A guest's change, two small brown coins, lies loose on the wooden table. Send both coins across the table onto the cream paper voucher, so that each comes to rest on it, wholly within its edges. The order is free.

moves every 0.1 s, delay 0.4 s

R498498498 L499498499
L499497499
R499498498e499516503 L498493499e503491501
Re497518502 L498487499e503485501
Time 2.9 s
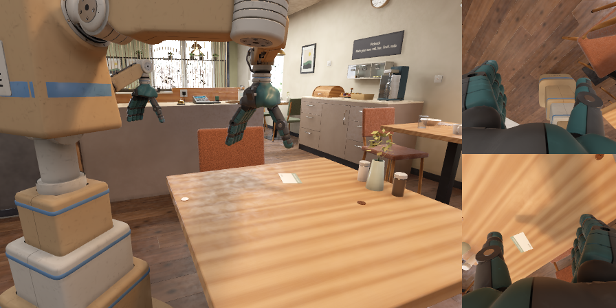C515 R525544462500600500409500542156t500404681i543593684m514593684r486593684l457593684e513470379 L385544605499600500591500459156t500597680i543407683m514407683r486407683l457407683e344507540

Re495520503 L499484500e503480501
Re494520503 L499484499e504479500
Re493519504 L499484499e503479500
R499498498e494516505 L498484499e503481500
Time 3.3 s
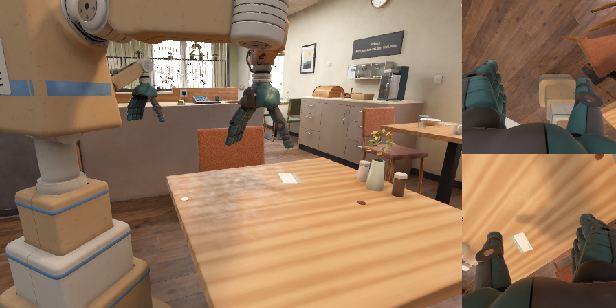C515 R525544462500600500409500542156t500404681i543593684m514593684r486593684l457593684e513471379 L385542605499600500591501459156t500597680i543407683m514407683r486407683l457407683e344506540

Re495513505 L498487499e503484501
R498497499 L498491499e503488501
hold
hold
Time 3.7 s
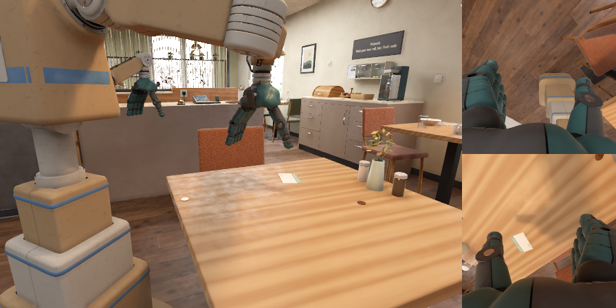C515 R525544462500600500409500542156t500404681i543593684m514593684r486593684l457593684e511475379 L385535606499600500591500459156t500597680i543407683m514407683r486407683l457407683e344498540

hold
hold
R495499497501499500500t500501500i500499500m500499500r500499500l500499500
R490501495501497500500t500506500i500494500m500494500r500494500l500494500
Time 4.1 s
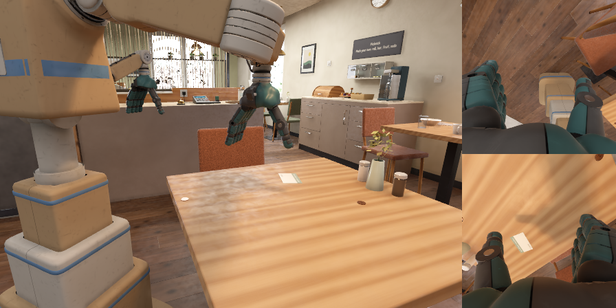C515 R525544462500600500409500542156t500404681i543593684m514593684r486593684l457593684e509477380 L385533606499600500591500459156t500597680i543407683m514407683r486407683l457407683e344495540

R483504492500494499500t500511500i500488500m500488500r500488500l500488500
R477507489500491499500t500511500i500489500m500489500r500489500l500489500
R470510487500489500500t500510499i500489499m500489499r500489499l500489499
R465511485500487501500t500509499i500489500m500489500r500489500l500489500
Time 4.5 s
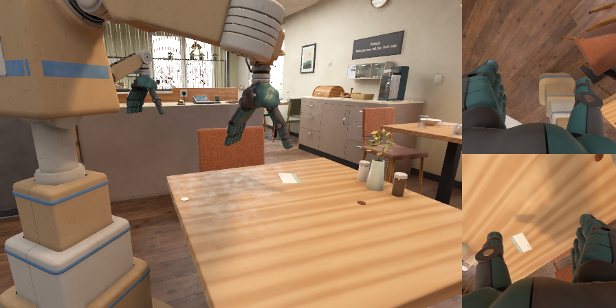C515 R524544461500600500409500541156t500405681i543592684m514592684r486592684l457592684e509476379 L385533606499600500591500459156t500597680i543407683m514407683r486407683l457407683e344495540

R463513484500487501500t500510499i500489500m500489500r500489500l500489500
R462514484501487501500t500510499i500488500m500488500r500488500l500488500
R462514485500487500500t500511500i500489500m500489500r500489500l500489500
R463514485500486500500t500511500i500489500m500489500r500489500l500489500
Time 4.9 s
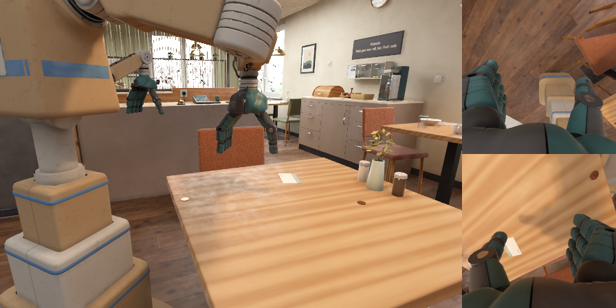C515 R513549457501600500404500527135t500417681i543578684m514578684r486578684l457578684e507476374 L385533605499600500591500459156t500597680i543407683m514407683r486407683l457407683e344495540

R463515485500486501500t500511500i500489500m500489500r500489500l500489500
R464515485500487501500t500511500i500489500m500489500r500489500l500489500
R463516485499487501500t500511500i500489500m500489500r500489500l500489500
R463517485499487500500t500511500i500488500m500488500r500488500l500488500
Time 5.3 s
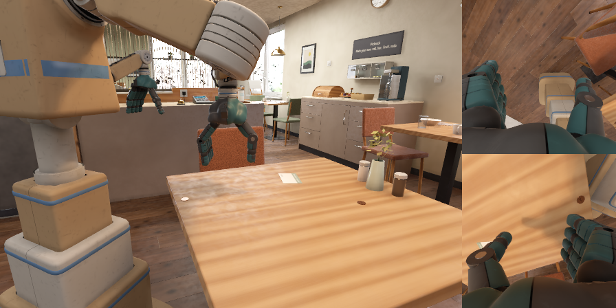C515 R497556451501600501400501506111t500428681i543565684m514565684r486565684l457565684e500484368 L385533605499600500591500459156t500597680i543407683m514407683r486407683l457407683e344495540

R464518486500487500500t500511500i500488500m500488500r500488500l500488500
R465518487500488500500t500511500i500488500m500488500r500488500l500488500
R470516488499490500500t500512500i500488500m500488500r500488500l500488500
R477514491499492500500t500512500i500487500m500487500r500487500l500487500
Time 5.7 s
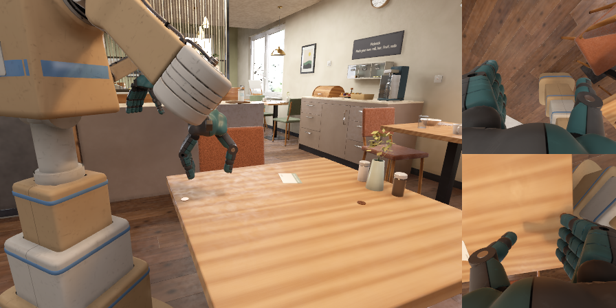C515 R479565443500600500401500483084t500440681i543550684m514550684r486550684l457550684e478507360 L385533605499600500591500459156t500597680i543407683m514407683r486407683l457407683e344495540

R486510494500495500500t500512500i500487500m500487500r500487500l500487500
R492506496500498500500t500512500i500487500m500487500r500487500l500487500
R496502498500499500500t500512500i500494500m500494500r500494500l500494500
Rt500513500i500494500m500494500r500494500l500494500
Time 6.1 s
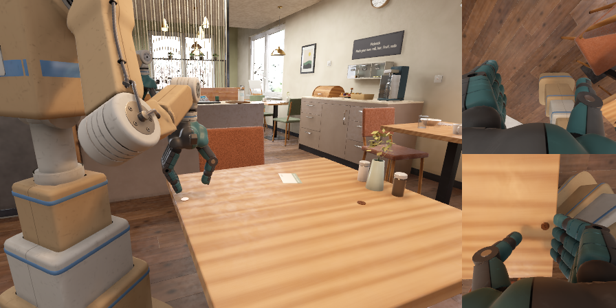C515 R468571439500600500405500469061t500450681i543537684m514537684r486537684l457537684e454519359 L385533605499600500591500459156t500597680i543407683m514407683r486407683l457407683e344494540

Rt500513500
Rt500503499i500498499m500498499r500498499l500498499
Rt500508497i500495498m500495498r500495498l500495498
Rt500505500i500499500m500499500r500499500l500499500
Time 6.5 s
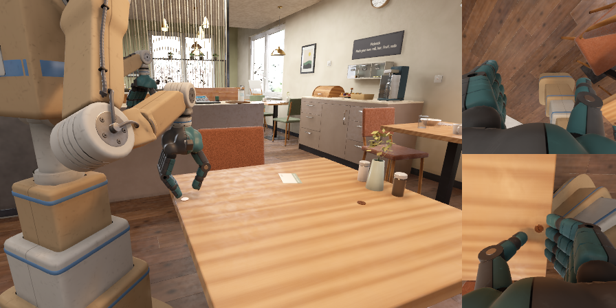C515 R465574438499600500406499465036t500463681i543525684m514525684r486525684l457525684e442523359 L385533606499600500591500459156t500597680i543407683m514407683r486407683l457407683e344494540

Rt500505499i500499500m500499500r500499500l500499500
R499498499t500509497i500497499m500497499r500497499l500497499
Rt500501500i500501500m500501500r500501500l500501500
R499498499t500501500i500499500m500499500r500499500l500499500
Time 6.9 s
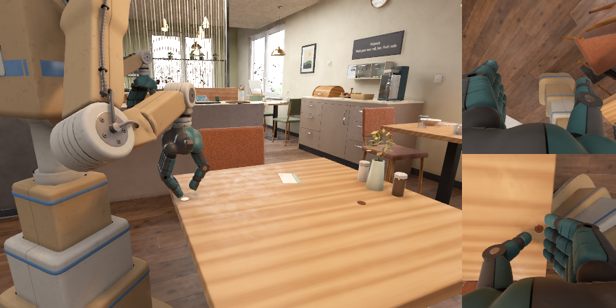C515 R465574438499600500406499465023t500471680i543520683m514520683r486520683l457520683e442523359 L385533606499600500591500459156t500597680i543407683m514407683r486407683l457407683e344494540

Rt500504499i500499500m500499500r500499500l500499500
Rt500508498i500496499m500496499r500496499l500496499
R499500499t500498501i500501500m500501500r500501500l500501500
R499502499499500500500t500497502i500503501m500503501r500503501l500503501
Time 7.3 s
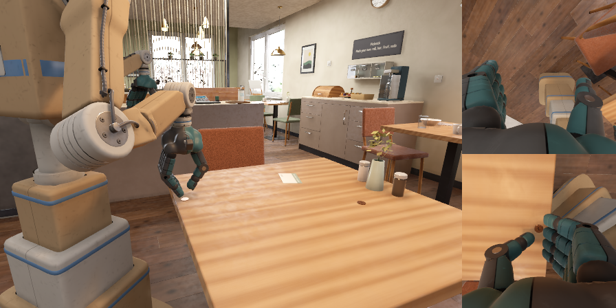C515 R465574438499600500406499465018t500476679i543520683m514520683r486520683l457520683e442523359 L385533606499600500591500459156t500597680i543407683m514407683r486407683l457407683e344494540

R498503498
R498503498i500502501m500502501r500502501l500502501
R498504497
R499504497
R499504498
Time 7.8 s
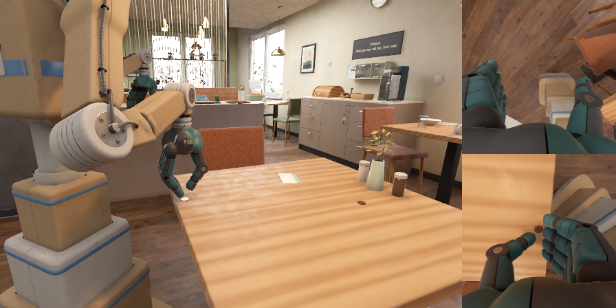C515 R465575438499600499406499465017t500477679i543520683m514520683r486520683l457520683e441523360 L385533606499600500591500459156t500597680i543407683m514407683r486407683l457407683e344494540

R499504499
R499504500
R499504500
R499504499
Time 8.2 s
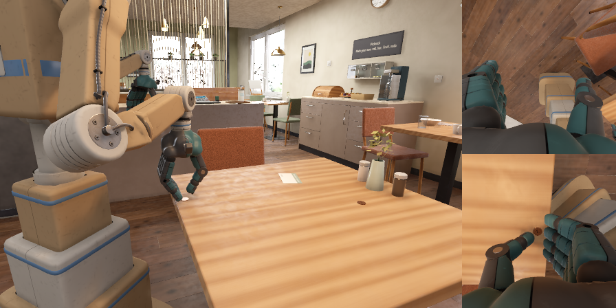C515 R464577437499600499406499465019t500476680i543521684m514521684r486521684l457521684e439523359 L385533606499600500591500459156t500597680i543407683m514407683r486407683l457407683e344494540

R499504499
R499504499
R499504499
R499498499
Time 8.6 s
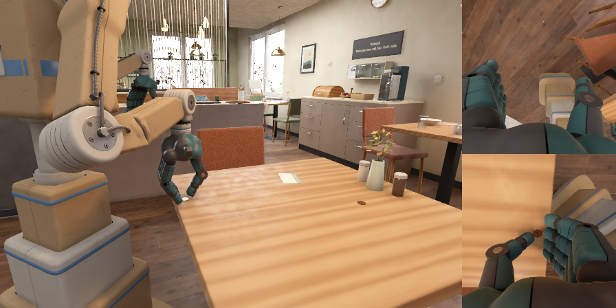C515 R464579437499600499406499465019t500476680i543521684m514521684r486521684l457521684e437524360 L385533606499600500591500459156t500597680i543407683m514407683r486407683l457407683e344494540

R499498499
hold
hold
hold
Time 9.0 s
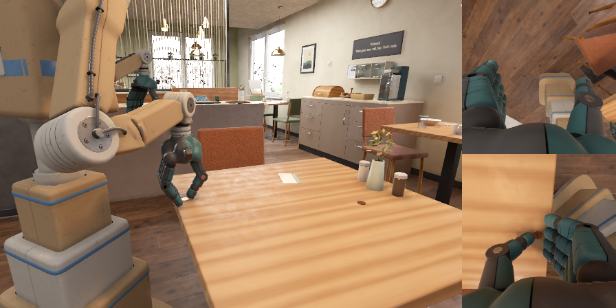C515 R464581437500600500406500465019t500477680i543521684m514521684r486521684l457521684e435524360 L385533606499600500591500459156t500597680i543407683m514407683r486407683l457407683e344494540

hold
Rt500503500i500496500m500496500r500496500l500496500
R499500500t500505500i500495500m500495500r500495500l500495500
Ri500495500m500495500r500495500l500495500
R499500499t500504500i500495500m500495500r500495500l500495500
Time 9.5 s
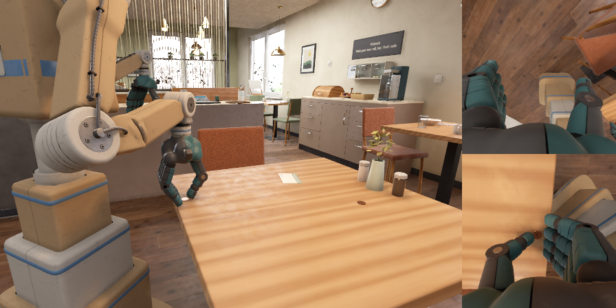C515 R464581437499600499406499465019t500476680i543521684m514521684r486521684l457521684e435524360 L385533606499600500591500459156t500597680i543407683m514407683r486407683l457407683e344494540

Rt500504500i500495500m500495500r500495500l500495500
Rt500504500i500495500m500495500r500495500l500495500
Rt500504500i500495500m500495500r500495500l500495500
Rt500504500i500495500m500495500r500495500l500495500
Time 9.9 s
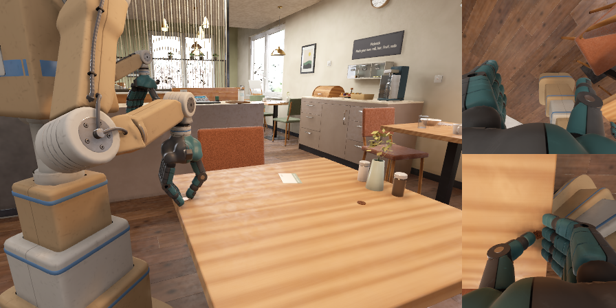C515 R464581437499600499406499465011t500479680i543516684m514516684r486516684l457516684e435524360 L385533606499600500591500459156t500597680i543407683m514407683r486407683l457407683e344494540

Rt500504500i500496500m500496500r500496500l500496500
Rt500504500
Rt500504500
Rt500504500
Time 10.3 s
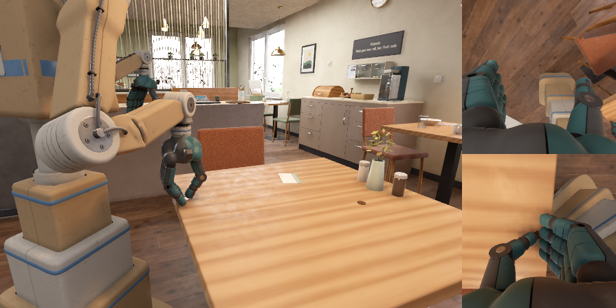C515 R464581437500600500406499465002t500482680i543511684m514511684r486511684l457511684e435524360 L385533606499600500591500459156t500597680i543407683m514407683r486407683l457407683e344494540

Rt500501500
Rt500505498i500497499m500497499r500497499l500497499
Rt500512494i500493497m500493497r500493497l500493497
Rt500520490i500490496m500490496r500490496l500490496
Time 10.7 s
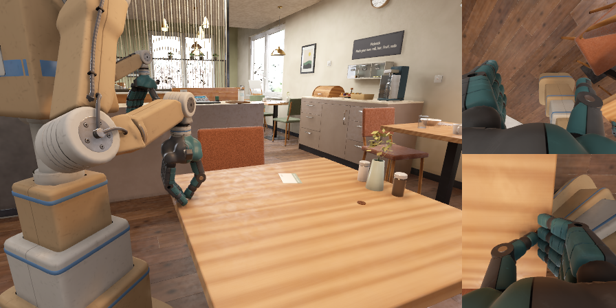C515 R464581437500600500406499465000t500486680i543508684m514508684r486508684l457508684e435524360 L385533606499600500591500459156t500597680i543407683m514407683r486407683l457407683e344494540

hold
hold
R503498501
R508497503500501500500
R518497509500502500500t500518491i500491496m500491496r500491496l500491496
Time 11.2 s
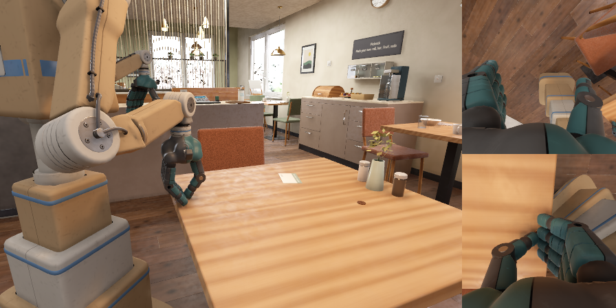C515 R464581437499600500406499465000t500486680i543507684m514507684r486507684l457507684e435524360 L385533606499600500591500459156t500597680i543407683m514407683r486407683l457407683e344494540

R527498514500502500500t500514493i500493497m500493497r500493497l500493497
R536499520500503500500t500515493
R541499523500503500500t500517491i500492496m500492496r500492496l500492496
R544498524501503500500t500519490i500491496m500491496r500491496l500491496
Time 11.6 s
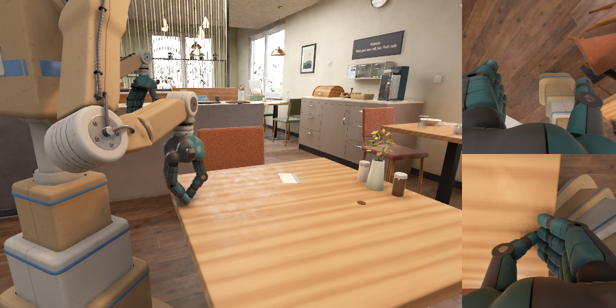C515 R467580438499600499406499466000t500487680i543507684m514507684r486507684l457507684e439524360 L385533606499600500591500459156t500597680i543407683m514407683r486407683l457407683e344494540

R543498524501504500500t500520490i500490496m500490496r500490496l500490496
R543498524501504500500
R543498525500503499500
R543498524500503499500
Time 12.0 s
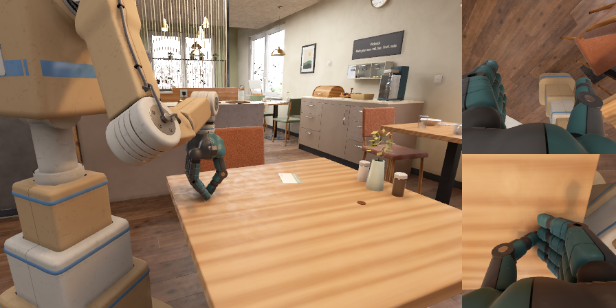C515 R483580447499600499405499470000t500486680i543507684m514507684r486507684l457507684e461521366 L385533606499600500591501459156t500597680i543407683m514407683r486407683l457407683e344494540

R543498524501503499500
R543498524501503499500
R544498525500504499500
R543498524500504499500
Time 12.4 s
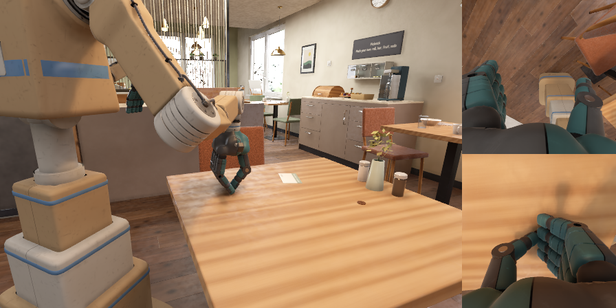C515 R503580458498600499403498475000t500486680i543507684m514507684r486507684l457507684e479517377 L385533606499600500591501459156t500597680i543407683m514407683r486407683l457407683e344495540

R543498524501503498500
R543497524501503498500
R542495524500504498500
R542495524500504498500
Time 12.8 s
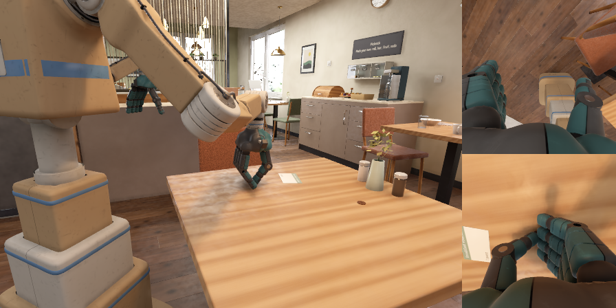C515 R522580469498600499402497481000t500486680i543507684m514507684r486507684l457507684e489515391 L385533606499600500591501459156t500597680i543407683m514407683r486407683l457407683e344495540

R540497524500503498500
R535498520500503498500
R528497516
R518497510500501497500
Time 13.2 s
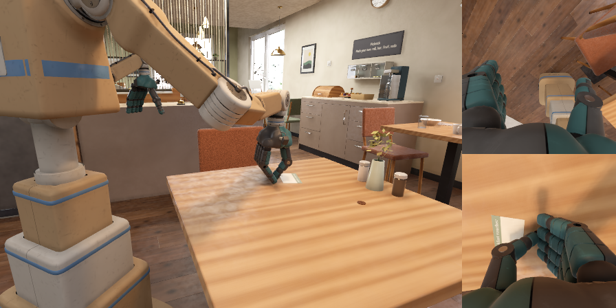C515 R542579480498600499401498486000t500486680i543507684m514507684r486507684l457507684e496512408 L385533606499600500591501459156t500597680i543407683m514407683r486407683l457407683e344495539

R510498506
R503499502
R499498500501500499500
hold
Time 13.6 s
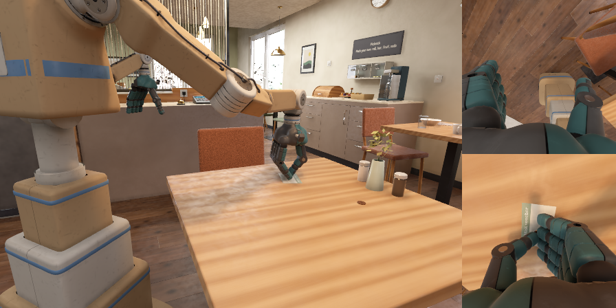C515 R557579488498600499401498490000t500486680i543507684m514507684r486507684l457507684e501506426 L385533606499600500591501459156t500597680i543407683m514407683r486407683l457407683e344495539

hold
hold
hold
hold
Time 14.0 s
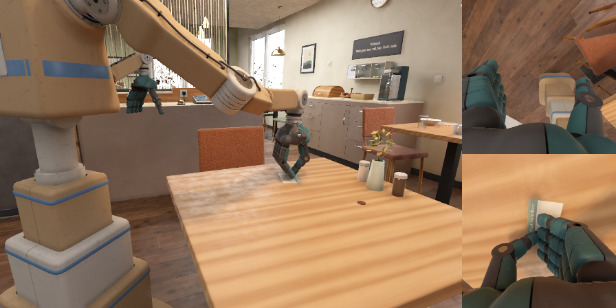C515 R559579490499600500400499490000t500486680i543507684m514507684r486507684l457507684e501504429 L385533606499600500591501459156t500597680i543407683m514407683r486407683l457407683e344495539

R497497498
hold
hold
hold
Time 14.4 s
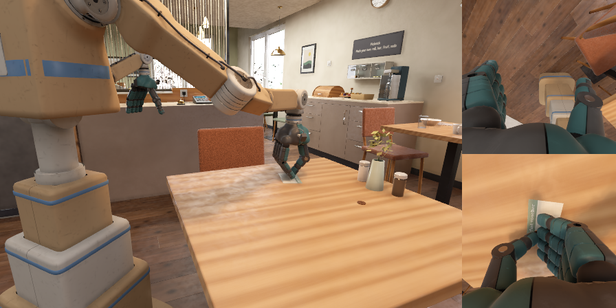C515 R559579490500600500400500490000t500486680i543507684m514507684r486507684l457507684e501504429 L385533606499600500591501459156t500597680i543407683m514407683r486407683l457407683e344495539

hold
R499498499
R499500499
R498501499
R498501499
R498498499
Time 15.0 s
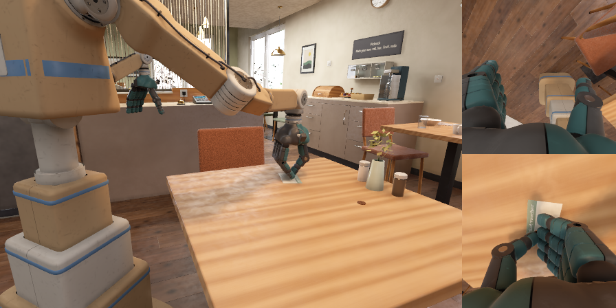C515 R558579489500600500400500490000t500486680i543507684m514507684r486507684l457507684e501505428 L385533606499600500591501459156t500597680i543407683m514407683r486407683l457407683e344495539

hold
hold
hold
hold
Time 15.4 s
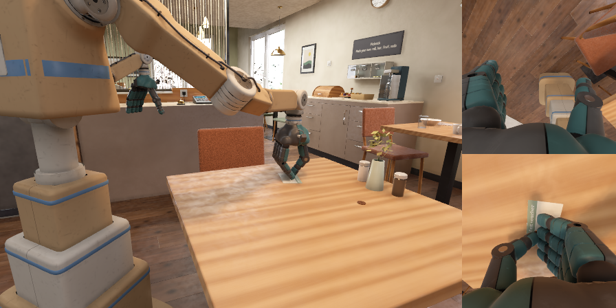C515 R559580489500600500400500490000t500486680i543507684m514507684r486507684l457507684e501505429 L385533606499600500591500459156t500597680i543407683m514407683r486407683l457407683e344495539

hold
R498497499t500519491i500492496m500492496r500492496l500492496
Rt500504496i500506499m500506499r500506499l500506499
R499496499t500480500i500526500m500521501r500521501l500526500
R499495499t500471501i500533500m500535500r500535500l500533500
R498492500i500526500m500529500r500529500l500526500
R499491499t500476501i500516499m500519499r500519499l500516499
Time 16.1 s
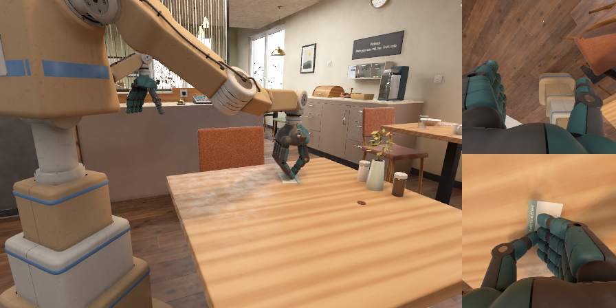C515 R558580489500600500400500490000t500486680i543507684m514507684r486507684l457507684e501505429 L385533606499600500591501459156t500597680i543407683m514407683r486407683l457407683e344495539

R502491494500501498500i500509499l500509499
R506490488500501497500
R513488478500500493500i500502500l500502500
R518486469501500489500
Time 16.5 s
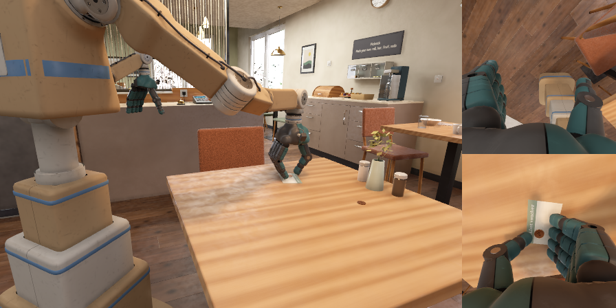C515 R558578490500600500400500490042t500468680i543535684m514535684r486535684l457535684e501505428 L385533606499600500591501459156t500597680i543407683m514407683r486407683l457407683e344495539

R521486464502500487500
R523487462502500486500
R524489462501500486500
R524491462501500486500
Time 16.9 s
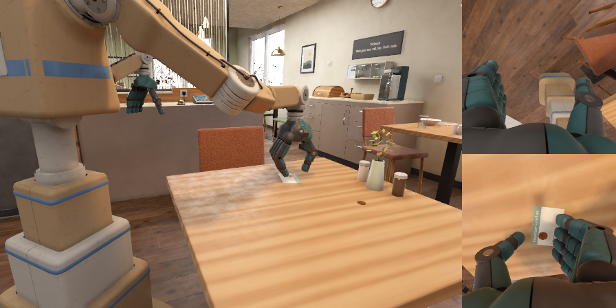C515 R562575485505600500401505491064t500454681i543544683m514544683r486544683l457544683e502504422 L385533606499600500591500459156t500597680i543407683m514407683r486407683l457407683e344495539

R524492462502500486500
R524494461501500487500
R526496460501500491500
R528498460501500495500
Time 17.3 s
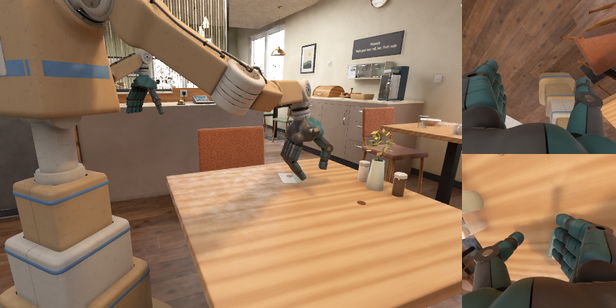C515 R574570467528596502405528491065t500453680i543544683m514544683r486544683l457544683e504500397 L385533605499600500591500459156t500597680i543407683m514407683r486407683l457407683e344495540

R530499460
R529499461
R524499466
R519499472499500499500
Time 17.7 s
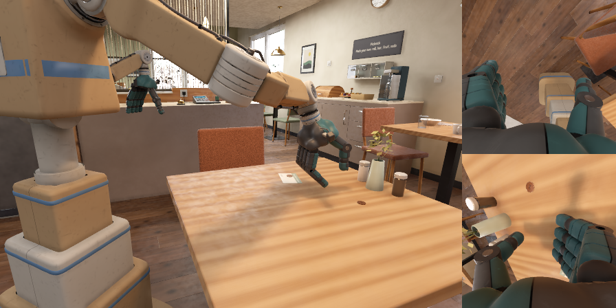C515 R584569452542591504410543492065t500453680i543544683m514544683r486544683l457544683e503495386 L385533605499600500591500459156t500597680i543407683m514407683r486407683l457407683e344495540

R512498481
R506497489
R502498494
hold
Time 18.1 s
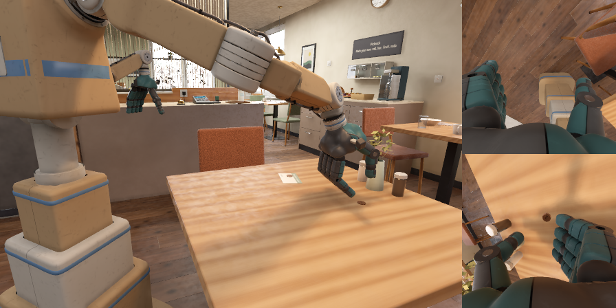C515 R597569436543590504410544492065t500453680i543544683m514544683r486544683l457544683e505489382 L385533606499600500591500459156t500597680i543407683m514407683r486407683l457407683e344495540

hold
hold
hold
hold
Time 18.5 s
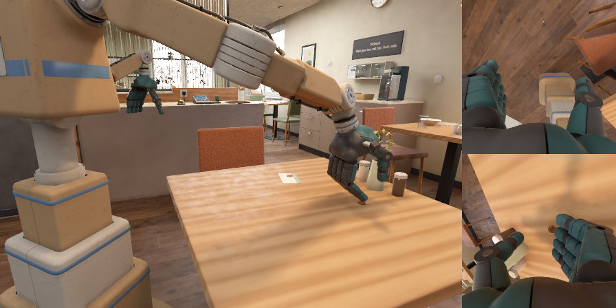C515 R602570431544590503411544492065t500453680i543544683m514544683r486544683l457544683e506488382 L385533606499600500591500459156t500597680i543407683m514407683r486407683l457407683e344495540

R498497500
hold
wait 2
R502497500501500500500
R506496500
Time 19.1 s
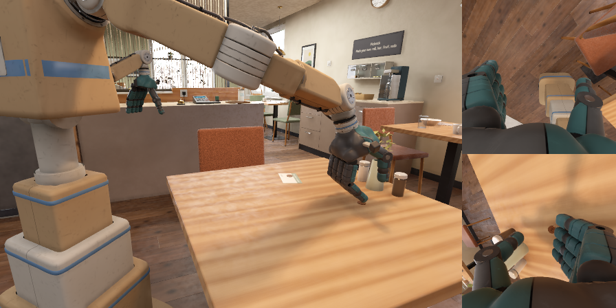C515 R601570431544590503411544492065t500453680i543544683m514544683r486544683l457544683e506488382 L385533606499600500591501459156t500597680i543407683m514407683r486407683l457407683e344495540

R512499501501500501500
R517503502500500502500
R518506503500499502500
R515507503
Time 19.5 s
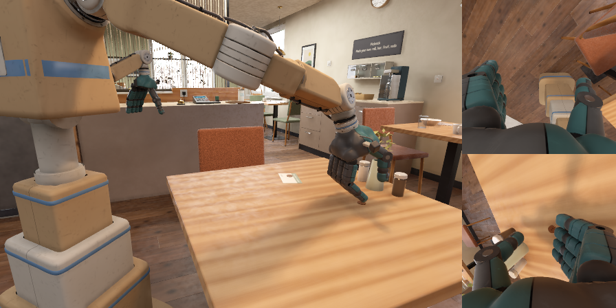C515 R602570431544590504411544492065t500453680i543544683m514544683r486544683l457544683e506488382 L385533606499600500591500459156t500597680i543407683m514407683r486407683l457407683e344495540

R510505501499500500500
R504502501
R501499500
hold
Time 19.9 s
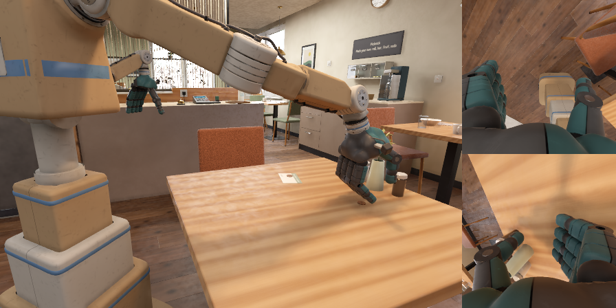C515 R610572432541591505409541492065t500453680i543544683m514544683r486544683l457544683e509491397 L385533606499600500591501459156t500597680i543407683m514407683r486407683l457407683e344495540

hold
hold
R497498499
R496499498
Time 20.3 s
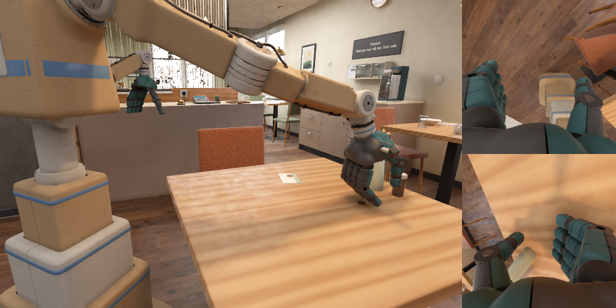C515 R613574433541591504409541491065t500453680i543544683m514544683r486544683l457544683e510491402 L385533606499600500591501459156t500597680i543407683m514407683r486407683l457407683e344495540

R495500498500501500500
R496501499
R497502500
R497503499
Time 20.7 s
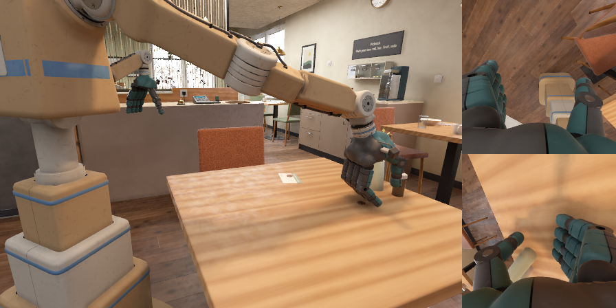C515 R613574433541591504409541491065t500453680i543544683m514544683r486544683l457544683e510491402 L385533606499600500591501459156t500597680i543407683m514407683r486407683l457407683e344495540

R497497500
R497497499500500500500
hold
hold
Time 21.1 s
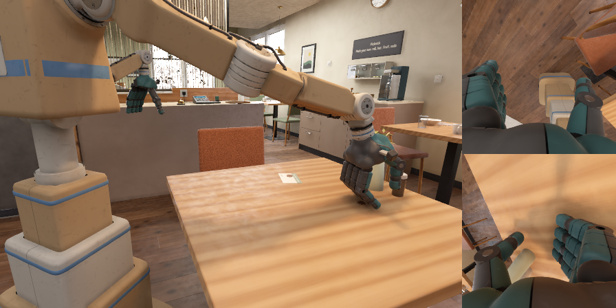C515 R613576433541591504409541492065t500453680i543544683m514544683r486544683l457544683e510492403 L385533606499600500591501459156t500597680i543407683m514407683r486407683l457407683e344495540

hold
hold
hold
R496498498500500500500l500501500
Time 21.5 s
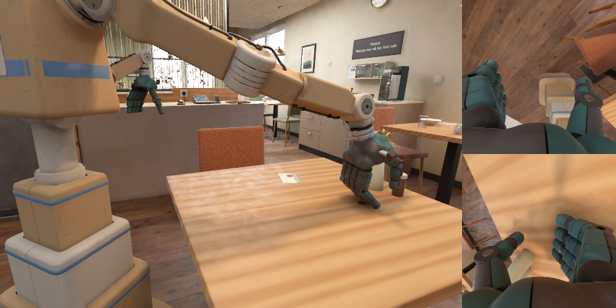C515 R612576433540591504409540492065t500453680i543544683m514544683r486544683l457544683e510492403 L385533606499600500591501459156t500597680i543407683m514407683r486407683l457407683e344495540

R494500497500500501500
R489501497499500503500
R482502496499500505500
R475502496499500507500r500502501
R470502496499500509500l500502501
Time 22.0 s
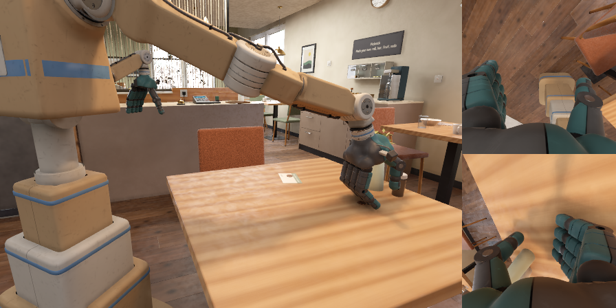C515 R612576433540591504409540492065t500453680i543544683m514544683r486544683l457544683e510492403 L385533606499600500591500459156t500597680i543407683m514407683r486407683l457407683e344495540

R471501497499499509500
R475500497499499508500l500503501
R482500497499500506500r500502501
R488499498r500502500
